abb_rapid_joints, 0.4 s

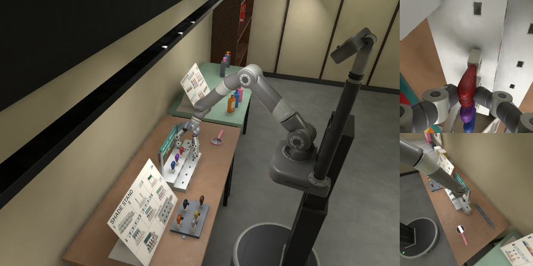R joints 12 48 -1 93 -112 -53 -46, 705 17 992, 24 52 -82, -96 -2 -29, 14, tips 0 -20 175, 30 97 176, 0 18 178, -30 94 176. Torso joints 884. Base. Camera 76 1270 2100, 31 -75 -58, -92 -40 3
MoveAbsJ [11.6,48.0,-1.2,92.7,-112.4,-52.8,-45.6], vmax, fine, tool0;
g_MoveTo 13.9;
Set_thumb [0.0,-19.5,175.1];
Set_index [30.3,97.4,175.7];
Set_middle [0.0,17.7,177.8];
Set_ring [-30.3,94.2,176.2];
Set_torso [883.6];
Set_base [0.0,0.0,0.0];

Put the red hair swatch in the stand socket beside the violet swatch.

MoveAbsJ [11.6,48.4,-1.1,92.7,-112.2,-52.5,-46.0], vmax, fine, tool0;
g_MoveTo 17.7;
Set_thumb [0.0,-22.0,175.3];
Set_index [30.3,97.0,175.8];
Set_middle [0.0,20.0,177.8];
Set_ring [-30.3,94.0,176.3];
Set_base [-0.1,0.0,0.0];
